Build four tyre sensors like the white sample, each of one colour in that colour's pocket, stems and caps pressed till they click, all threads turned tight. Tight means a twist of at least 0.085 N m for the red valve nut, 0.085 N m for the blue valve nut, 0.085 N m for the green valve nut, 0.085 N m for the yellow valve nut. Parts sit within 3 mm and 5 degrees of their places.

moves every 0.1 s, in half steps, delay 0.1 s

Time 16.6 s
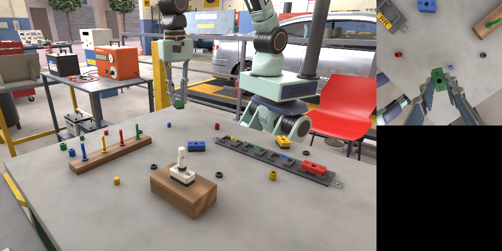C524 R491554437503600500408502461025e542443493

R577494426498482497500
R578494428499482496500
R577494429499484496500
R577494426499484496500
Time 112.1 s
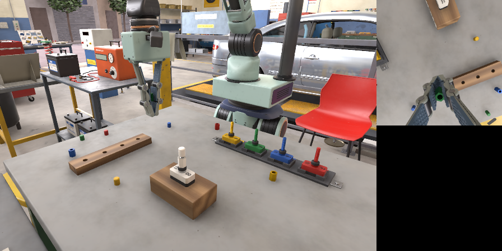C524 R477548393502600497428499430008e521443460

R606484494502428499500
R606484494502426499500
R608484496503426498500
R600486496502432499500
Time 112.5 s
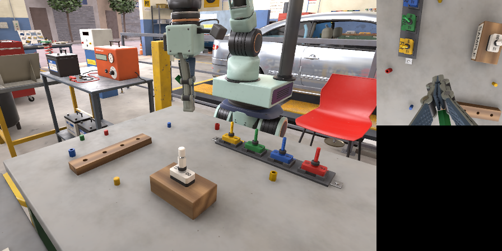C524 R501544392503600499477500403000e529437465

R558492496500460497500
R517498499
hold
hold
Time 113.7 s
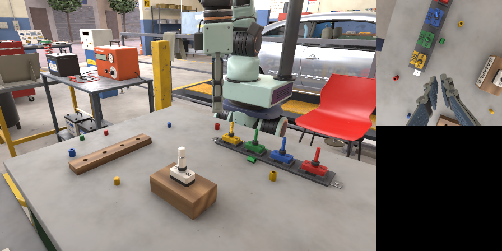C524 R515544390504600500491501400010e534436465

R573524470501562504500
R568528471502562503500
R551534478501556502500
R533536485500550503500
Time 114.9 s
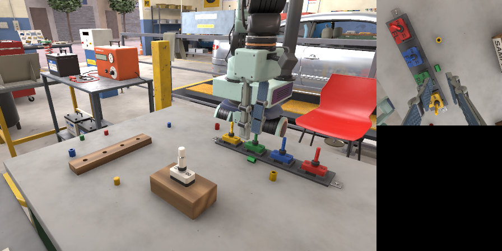C524 R535556381499600500423499436034e543439455

R508484491500558500500
R510506487500568500500
R507524490500582500500
R505534496500594500500
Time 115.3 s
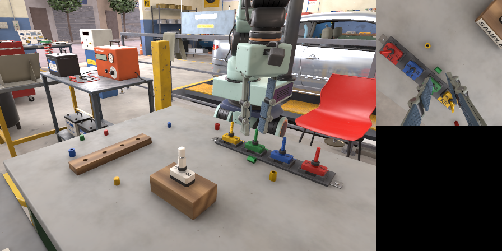C524 R537554379499600500402499481034e546439454

R503538500500602500500
R500538500498598501500
R498540501498584501500
R500538500499562498500
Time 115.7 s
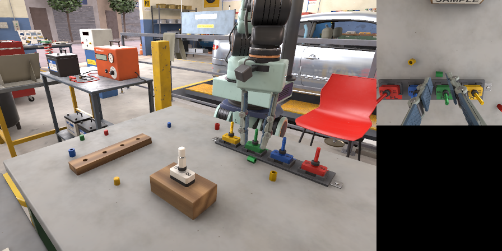C524 R537563379499600500415499552034e550442450

R500538500499534498500
R500536500
R500532500
R500524500
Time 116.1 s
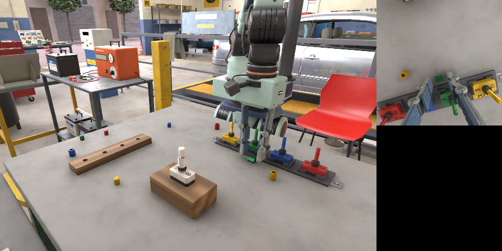C524 R537571379500600500428500570034e552445446

hold
hold
R500500500
hold
R500500500500500500466
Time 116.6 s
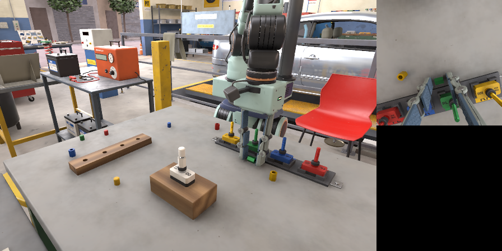C524 R537573379500600500428500569034e551446444

hold
hold
hold
hold
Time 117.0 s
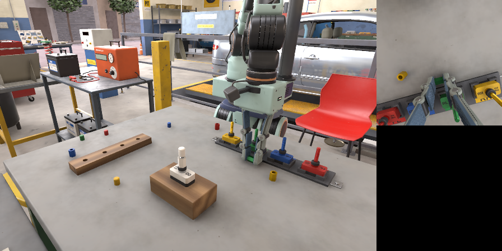C524 R537573379500600500428500569019e551446444

hold
hold
R496494498
R492486496500498500500
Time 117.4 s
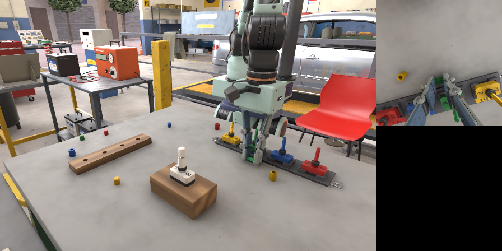C524 R537573379500600500428500569018e551446444

R478484491500488500500
R467488487500478500500
R461494482500470500500
R458498482500466500500
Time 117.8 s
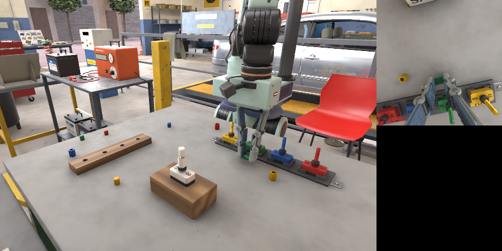C524 R533570377500600500422500563018e549446444

R461506482500468500500
R468512484500474500500
R481514492498484501500
R492512496498494501500
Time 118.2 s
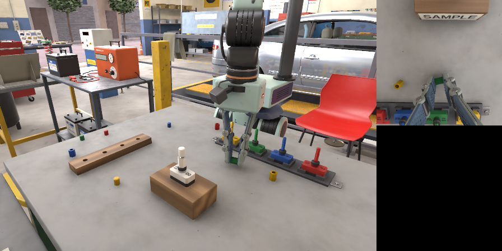C524 R525571374500600500411500545018e543449441

R497508500
hold
hold
hold
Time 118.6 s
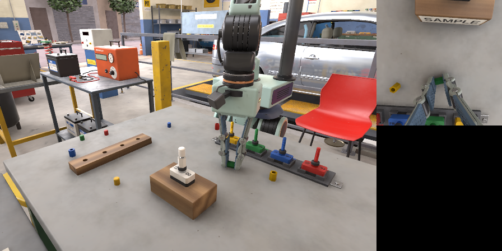C524 R523573373499600500409500541018e542450441

R500500500500500500515
hold
hold
hold
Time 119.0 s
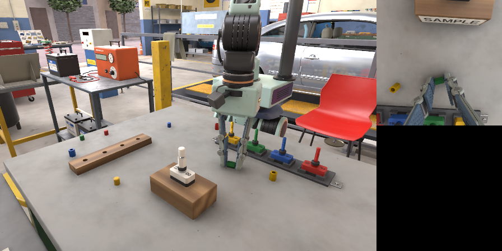C524 R523573373499600500409500541024e542450441

R500498500
R500486500
R500474500
R500470500503494498500
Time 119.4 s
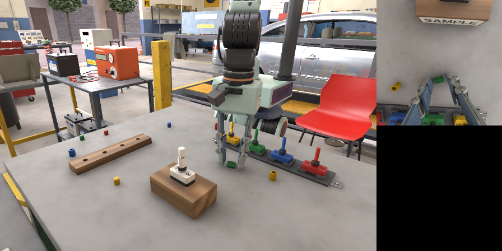C524 R523571373499600500409500541033e542449441

R500470500508488497500e503498500
R499468498510478497500
R503468500515468496500
R500470503519460495500
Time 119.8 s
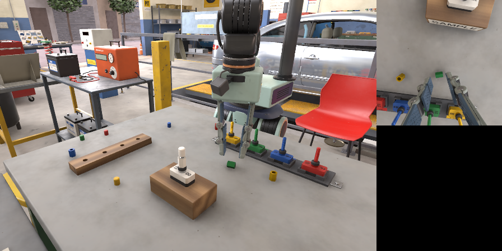C524 R523565373501600504405500532033e542449442

R498472501524456495500
R500470500524454499500
R503470500526452501500
R506472501525452503500
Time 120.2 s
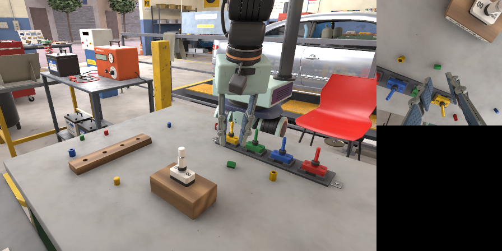C524 R523557373498597523400499495033e541454437

R508476497524454505500
R516488495523454507500
R521502494523452510500
R515518493521452511500
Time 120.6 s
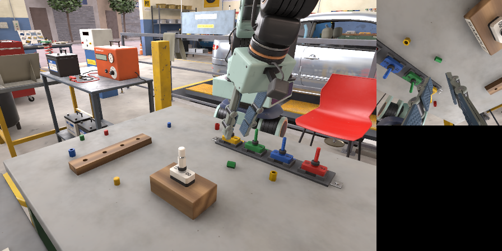C524 R526553373483591537408499460033e545460431

R506526498520454513500
R500530500519452515500
R499530498518452517500
R499532498516452518500
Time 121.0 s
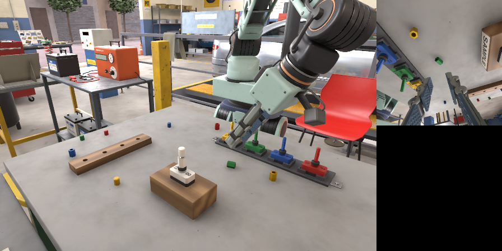C524 R527557372463584541425500434033e552467425

R497530500513456517500
R499530498509462516500
R499530498507470512500
R500530500503484508500
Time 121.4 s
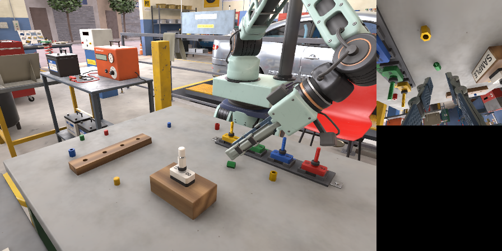C524 R527565372439572532454500411033e561469424

R500530500501492504500
R500530500
R501524502
R500514500
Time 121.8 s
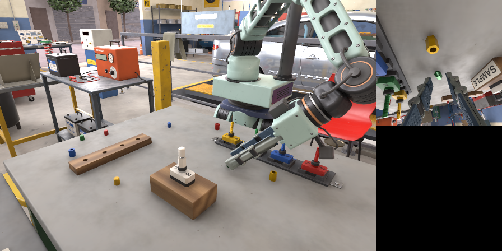C524 R527572372435570529459500409033e563472423

hold
hold
hold
R500500500500500500467
hold
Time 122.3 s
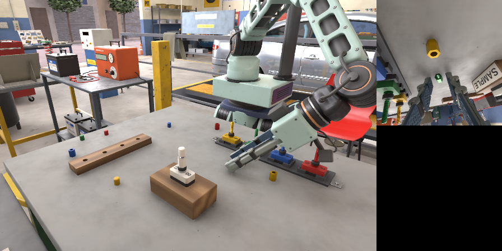C524 R527573372435570529459500409033e563473422

hold
hold
hold
hold
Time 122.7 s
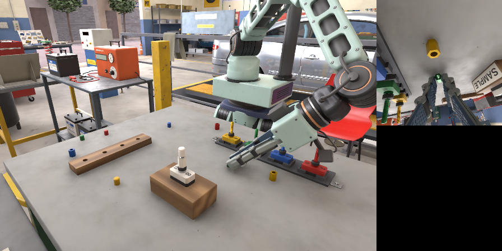C524 R527573372435570529459500409015e563473422

R500490500
R500476500
R500462500498500494500
R500458500495500486500
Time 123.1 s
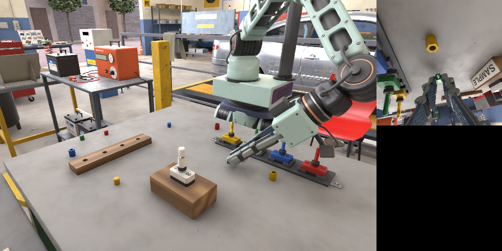C524 R527569372435571529459500409015e563471423

R500456500488500474500
R503458500484500462500
R503456500480500455500
R502456499481500452500
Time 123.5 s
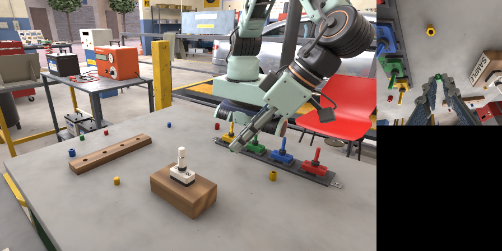C524 R527560372453586521459500409015e556458431

R496460501481498452500
R485468507479498453500
R473478511478500451500
R465492514481500452500
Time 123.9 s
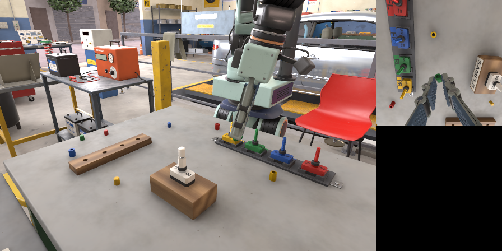C524 R525552373485599506461500408015e541446446

R467510513481498452500
R477528510481498452500
R488540507479500453500
R496546501479500453500
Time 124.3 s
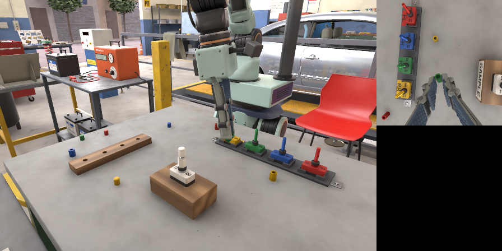C524 R520554375517598493462500408015e525444455

R502544499481498452500
R503546500481498452500e402564510
R502544499483500458500
R502544499487500470500
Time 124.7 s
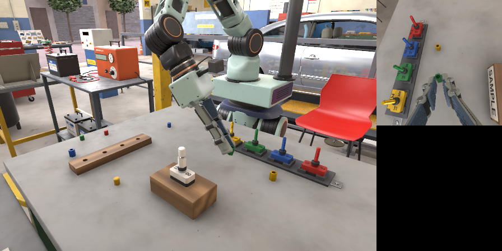C524 R519565375553582479463500407015e504454458

R502540499492500483500
R503532500
R501522502
hold
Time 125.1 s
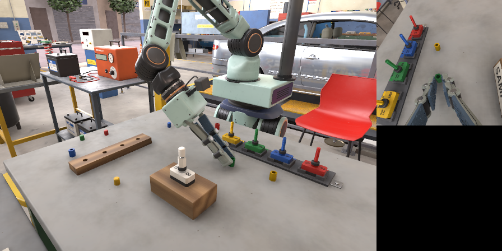C524 R520573375562574475463500407015e493465458

hold
hold
R500500500500500500519
hold
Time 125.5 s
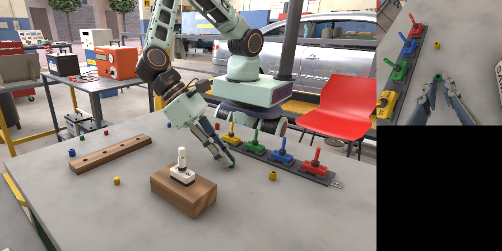C524 R520573375562575475463500407015e493465458

hold
hold
hold
hold
R500492500
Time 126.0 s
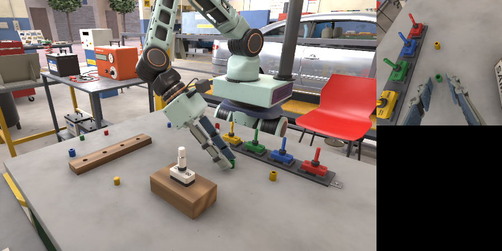C524 R520573375562575475462500407034e493465458

R500476500
R498456501502494506500
R498442501505486516500
R500434500509480526500
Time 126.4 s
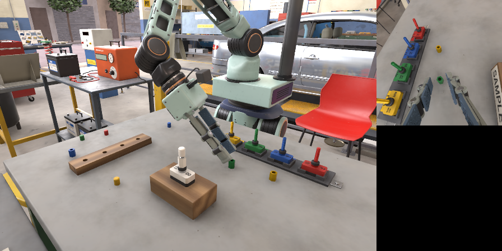C524 R519568375561576476464500407034e496462459

R500428500511474534500
R506436498509470538500
R518458494508470540500
R523496490506470541500
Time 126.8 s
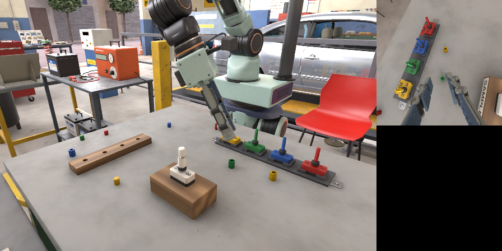C524 R520552375541591493485499401034e510451457

R520540493504470542500
R511566494502470542500
R503570498498470540500
R500560500496476531500
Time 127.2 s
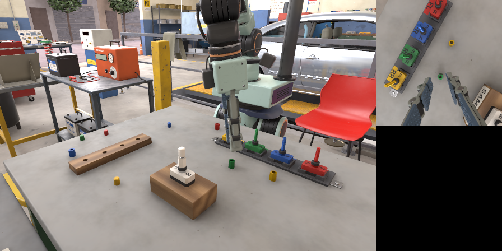C524 R524561373511599501508500400034e522449450

R500550500498486517500
R497540500499496508500
R500530500
R501518502
